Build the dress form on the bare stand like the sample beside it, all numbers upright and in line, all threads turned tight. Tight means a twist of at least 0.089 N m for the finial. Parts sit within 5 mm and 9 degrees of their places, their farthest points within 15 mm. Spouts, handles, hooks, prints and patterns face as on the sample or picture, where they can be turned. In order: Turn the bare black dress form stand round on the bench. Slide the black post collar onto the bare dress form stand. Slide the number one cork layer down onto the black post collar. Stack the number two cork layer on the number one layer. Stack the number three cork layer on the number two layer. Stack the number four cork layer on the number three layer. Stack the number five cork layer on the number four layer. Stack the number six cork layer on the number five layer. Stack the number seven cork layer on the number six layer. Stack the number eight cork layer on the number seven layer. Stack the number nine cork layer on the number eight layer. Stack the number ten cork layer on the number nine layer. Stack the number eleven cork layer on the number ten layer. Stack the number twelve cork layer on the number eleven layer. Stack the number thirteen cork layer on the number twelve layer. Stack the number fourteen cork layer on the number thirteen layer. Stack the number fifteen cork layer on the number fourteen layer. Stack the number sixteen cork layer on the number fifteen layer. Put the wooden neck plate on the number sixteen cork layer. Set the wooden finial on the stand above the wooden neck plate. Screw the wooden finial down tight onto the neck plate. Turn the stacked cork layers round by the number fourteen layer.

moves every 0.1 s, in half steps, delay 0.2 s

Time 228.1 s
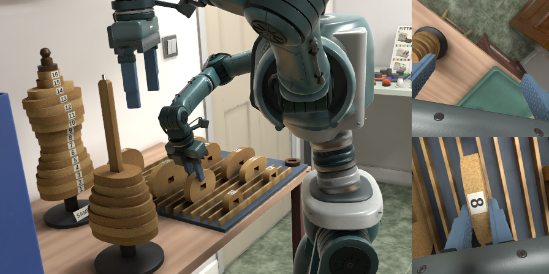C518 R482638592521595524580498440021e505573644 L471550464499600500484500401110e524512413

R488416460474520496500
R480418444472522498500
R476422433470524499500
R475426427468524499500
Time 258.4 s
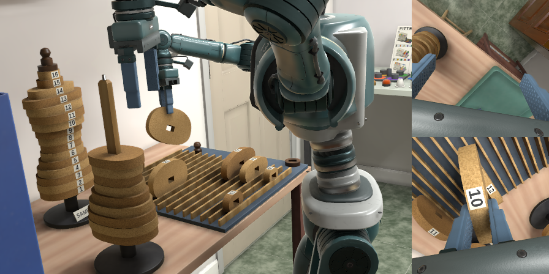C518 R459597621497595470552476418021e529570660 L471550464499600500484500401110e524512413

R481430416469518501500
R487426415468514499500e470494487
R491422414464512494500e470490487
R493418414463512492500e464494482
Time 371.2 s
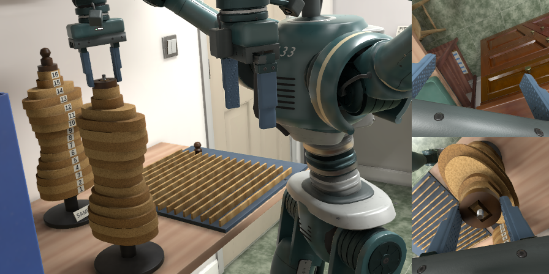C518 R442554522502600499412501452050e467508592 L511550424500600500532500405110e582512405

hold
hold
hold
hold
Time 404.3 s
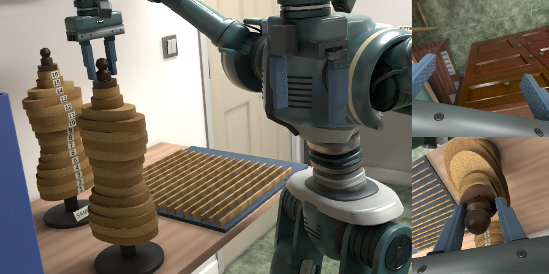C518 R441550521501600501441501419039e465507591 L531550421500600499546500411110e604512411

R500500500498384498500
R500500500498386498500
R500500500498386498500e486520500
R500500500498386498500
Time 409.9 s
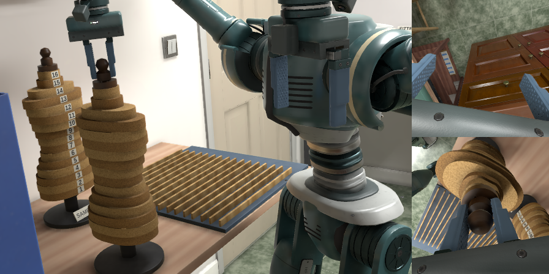C518 R442550522501600502401501484029e471501590 L531550421500600499546500411110e604512411

hold
hold
hold
R500500500500498500500
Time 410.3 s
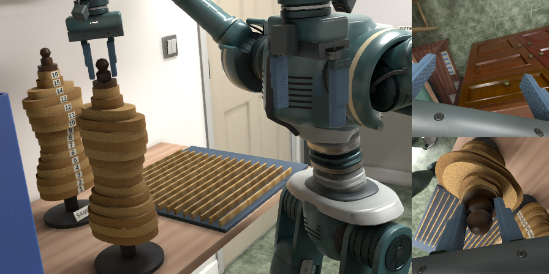C518 R441550521501600502401501484040e470501590 L531550420500600499546500411110e604512411

R500500500498466500500
R500500500498424498500e487514506
R500502502498398498500
R500500500498392498500
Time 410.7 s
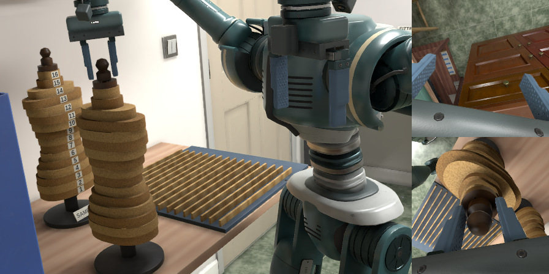C518 R441550521501600501413502451040e469502590 L531550421500600499546500411110e604512411

R500500500498392498500e483524503
R500500500498392498500
R500500500498392498500e486520502
R500500500498392498500
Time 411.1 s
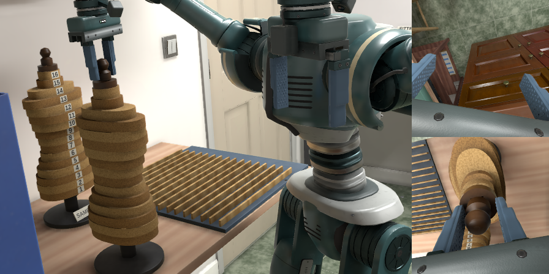C518 R442550521501600501472502404040e465507591 L531550421500600500546500411110e604512411

R500500500498392498500e486518500
R500502500498390498500
R500500500499390496500e488518500
R498500500499392496500
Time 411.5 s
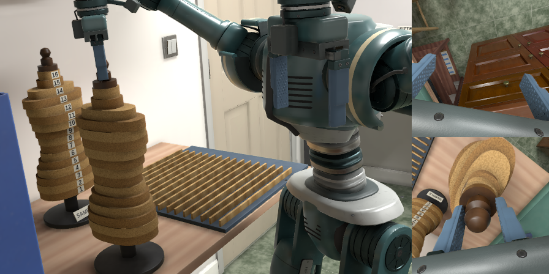C518 R442550521501600501539501408040e462511591 L531550421500600499546500411110e604512411

R500500500498392498500
R500502500498392498500e490518500
R500500500498392498500
R500500500498392498500
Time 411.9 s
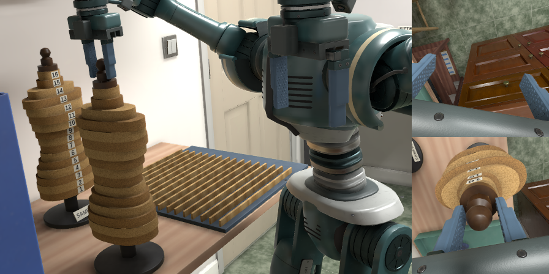C518 R441550522501600502596499470040e460516591 L531550421500600499546500411110e604512411

R500500500498392498500e492516499
R500502500498392498500e500500500
R500500500498392498500e502496500
R500500500498390498500e498502500
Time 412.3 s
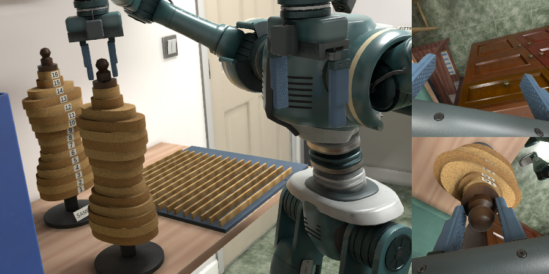C518 R441551521501600502589498546040e458518590 L531550421500600499546500411110e604512411

R500500500499390496500e502498500
R500500500499392496500
R500498500496392497500e500500500
R500500500496392497500e504496503
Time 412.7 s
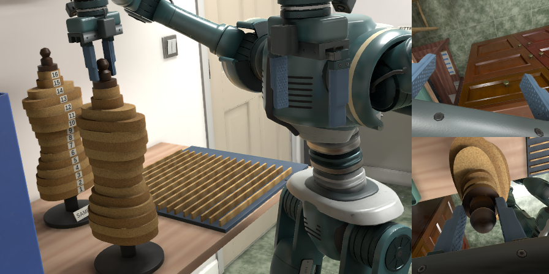C518 R442550521501600502531498595040e458518590 L531550421500600499546500411110e604512411

R500500500498392498500
R500500500498394498500e496504497
R498500500498426498500
R500500500498468500500
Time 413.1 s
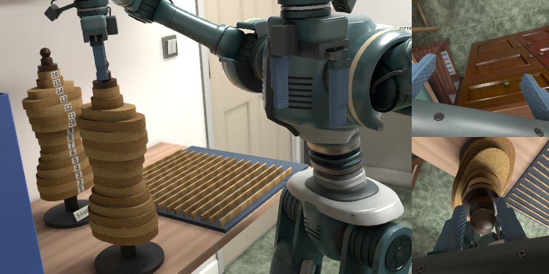C518 R441550521501600502465498594040e458519590 L531550421500600499546500411110e604512412

R500500500500494500500
R500500500
R500500500500500500460
hold
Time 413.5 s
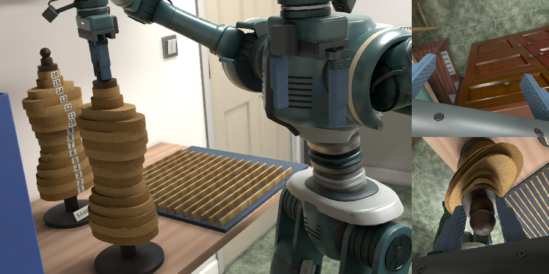C518 R441550521501600502452499588040e458519590 L531550421500600499546500411110e604512411

hold
hold
R502500498500502500500
R502500498500534500500e506490501
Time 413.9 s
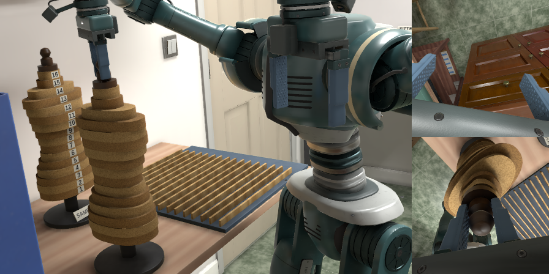C518 R441550522501600502452499588029e458519590 L531550421500600499546500411110e604512411

R502500498502576502500
R502500498502602502500e512480502
R503500496504608503500
R503500496504610503500
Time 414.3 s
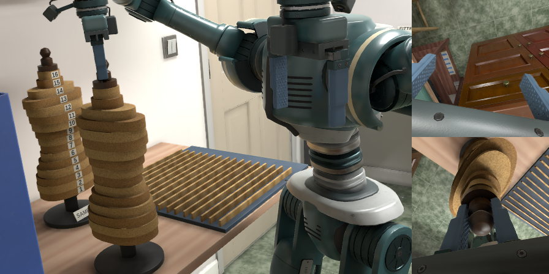C518 R441550522501600501494499600028e459517591 L531550421500600499546500411110e603512411

R503500496504610503500e512478498
R503500496504610503500
R503500494504610503500e515474494
R501500494504610503500
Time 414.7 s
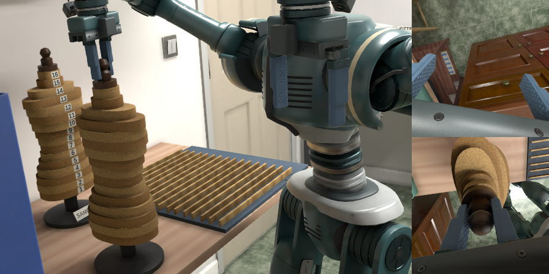C518 R441550522501600501572499569029e462513592 L531550421500600499546500411110e604512411

R501502494504610503500
R501502494502610502500e515478494
R499502494502610502500
R499502494502610502500e517474495
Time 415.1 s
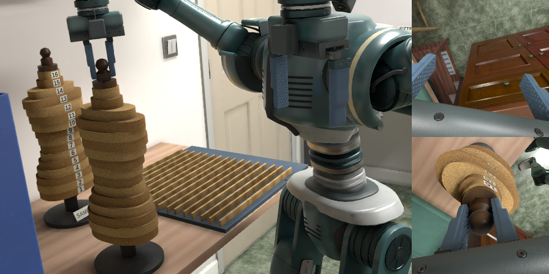C518 R442550522501600502600499498029e464509591 L531550421500600499546500411110e604512411

R499502494501610504500
R497502493501610504500e519474495
R497502495501610504500
R497502495503610505500e509490495
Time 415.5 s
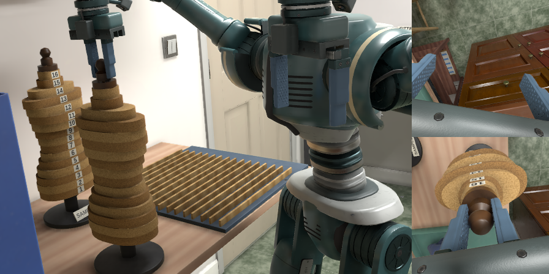C518 R442550522501600502577500436028e468504591 L531550421500600499546500411110e604512411

R497502495503610505500e498504498
R495500495503610505500
R495500495503610505500e500500498
R496500497503610505500
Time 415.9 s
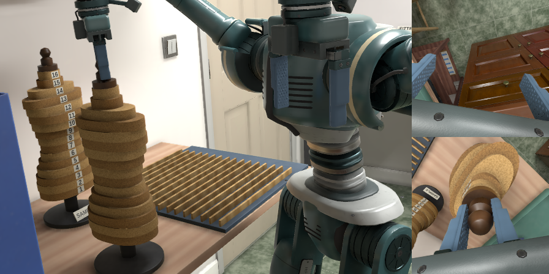C518 R442551522502600501510501401028e469503590 L531550421500600499546500411110e604512411

R496500499503610505500e500498498
R496500497503610505500
R494500497504610503500e497502495
R494500499504610503500
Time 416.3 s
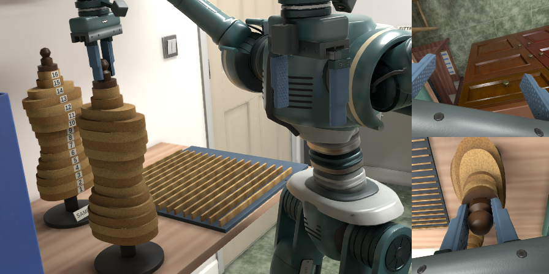C518 R442551522501600501431501428029e469503591 L531550421500600499546500411110e604512411

R496500499504608503500
R496500499504576503500
R496500499502534500500
hold
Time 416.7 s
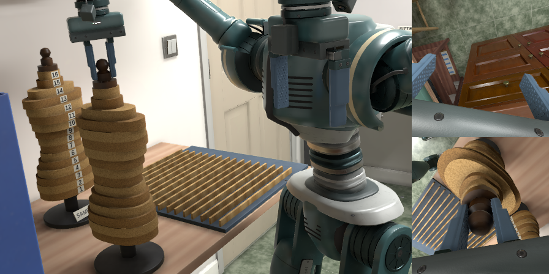C518 R442551522501600501402501481029e470501590 L531550421500600499546500411110e604512411

hold
R498500500
hold
hold
hold
R500500500
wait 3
R500500500500500500511
hold
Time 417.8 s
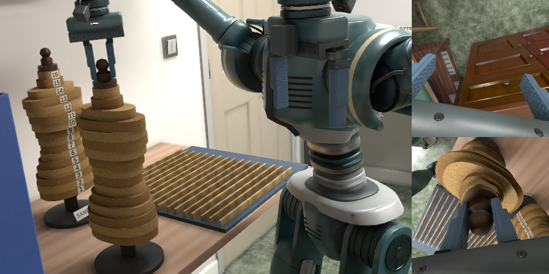C518 R442551522501600501402501482029e470501590 L531550421500600499546500411110e604512411

hold
hold
R500500500500496500500
R498500500500460500500
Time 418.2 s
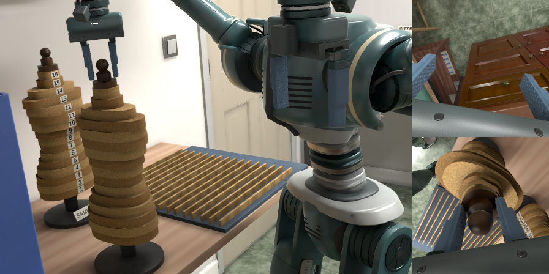C518 R442551522501600501402501482040e470501590 L531550421500600499546500411110e604512411

R498500500500418498500
R498502500498394498500e481522503
R498500500498388498500
R500500500498388498500
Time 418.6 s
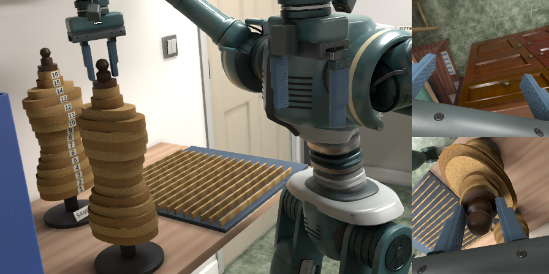C518 R441551521500600501427501431040e468504590 L531550421500600499546500411110e604512411

R500500500498388498500e483522503
R500500500498388498500
R500500500498388498500
R500502500498388498500e486520502
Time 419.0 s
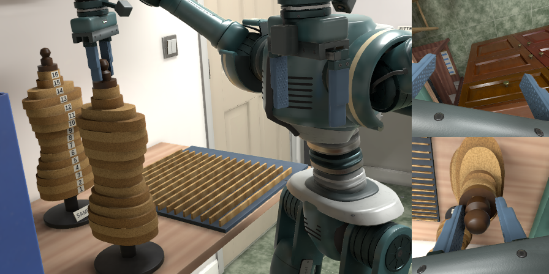C518 R441551521500600501489501401040e464509591 L531550421500600499546500411110e604512411

R500502500498388498500
R500500500498388498500
R500500500498388498500e490518500
R500500500498388498500
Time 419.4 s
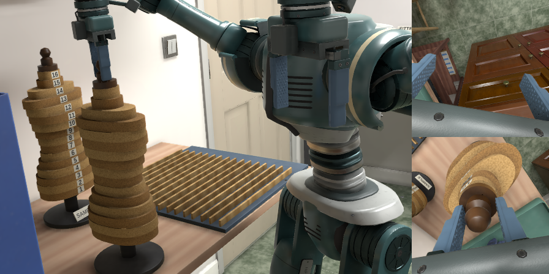C518 R441551521500600501564500423040e461514592 L531550421500600499546500411110e604512411

R500500500498388498500
R500500500498388498500e490518498
R500500500498388498500
R500500500498388498500
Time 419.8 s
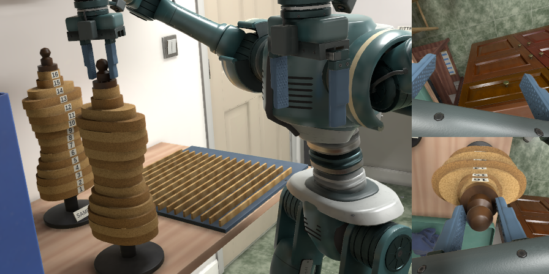C518 R441551521501600501600499492040e459517591 L531550421500600499546500411110e604512411

R500500500498388498500e498502500
R500500500498388498500e502494500
R502498500498388498500e500498500
R500502500498388498500e500500500
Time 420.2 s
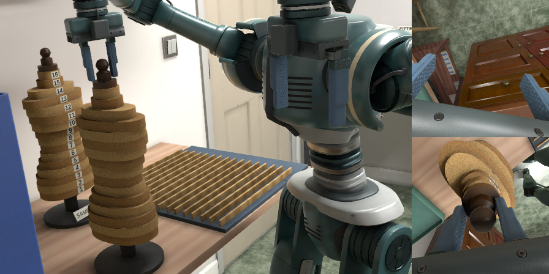C518 R441551521501600501575499566040e458519591 L531550421500600499546500411110e604512411

R498502500498388498500e500500500
R500500500498386498500e504494501
R500500500498386498500e502498500
R500498500496388497500
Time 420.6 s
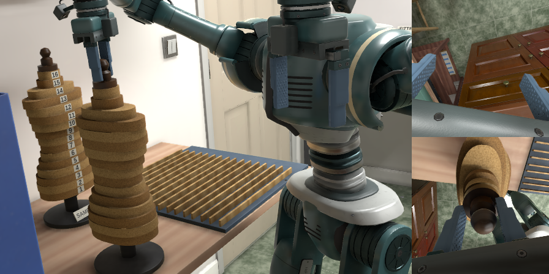C518 R441551521501600502504498600040e458519591 L531550421500600499546500411110e604512411

R500500500498394498500e500498498
R500500500498428498500
hold
R500500500500494500500
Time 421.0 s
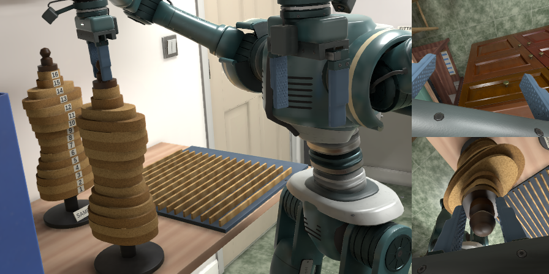C518 R441551521501600502439499579040e458518590 L531550421500600499546500411110e604512411

hold
hold
R500500500500500500460
hold
hold
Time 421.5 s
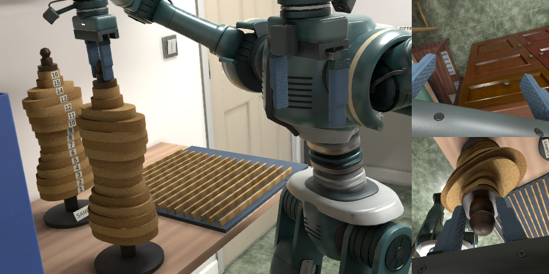C518 R441551521501600502437499577034e458519590 L531550421500600499546500411110e604512411

hold
R502500498500506500500
R502500498500542500500e506490503
R502500498502584502500
